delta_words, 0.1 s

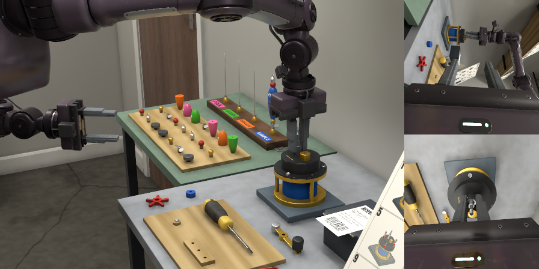R 186 558 1349, 0 100 0, 92 0 39, 15. L -226 533 1442, 98 0 -19, 0 -100 0, 50. Base. Camera 693, -1 36 93, 100 4 0

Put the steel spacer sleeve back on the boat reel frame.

R down 2 tipaway 0 open 18 L right 0 tipaway 0 B500500500
